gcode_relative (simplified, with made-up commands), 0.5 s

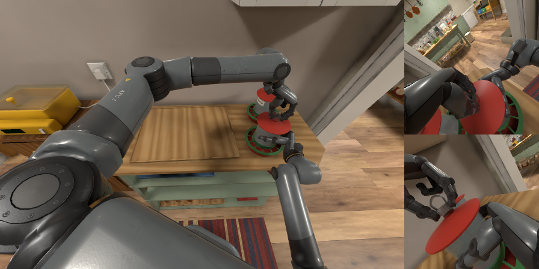R 625 -73 852, 46 85 -26, 88 -48 0, 96, tips 17 -14 121, 29 107 123, 6 101 124, -17 100 122. L 621 -68 944, -1 0 -100, -29 96 0, 23, tips 17 -28 123, 25 -67 124, 6 -67 124, -13 -42 57. Base. Head 25 49. Camera 120 33 1313, 59 27 -76, 42 -91 0

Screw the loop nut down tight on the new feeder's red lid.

T1 G91 G1 X0.0 Y0.0 Z0.0 A0.0 B0.0 C0.0 S86.9
T1 M100 (thumb) 1.1 -0.9 0.2
T1 M100 (index) -0.1 1.0 0.5
T2 G91 G1 X0.5 Y0.6 Z-0.5 A-0.3 B0.1 C-13.3 S27.1
T2 M100 (thumb) -0.2 13.0 3.2
T2 M100 (index) 1.0 -8.8 1.9
T2 M100 (middle) 0.0 -8.4 2.0
